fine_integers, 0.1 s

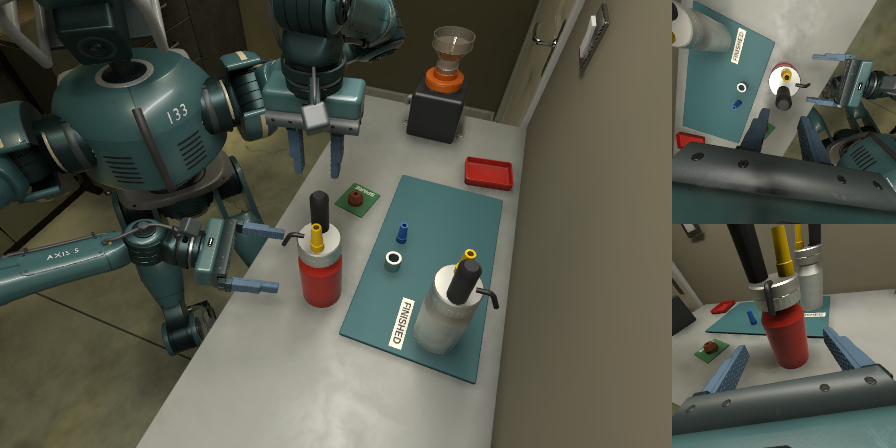R 410 127 957, 43 87 -23, 90 -44 1, 100. L 427 208 1154, -1 -1 -100, -59 -81 1, 39. Base. Camera 791 58 1502, -57 28 -77, 44 90 0
40969,12673,95749,-17383,-10974,-13825,10041,42738,20818,115401,29766,-9737,-41,3892,0,0,0

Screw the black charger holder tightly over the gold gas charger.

done
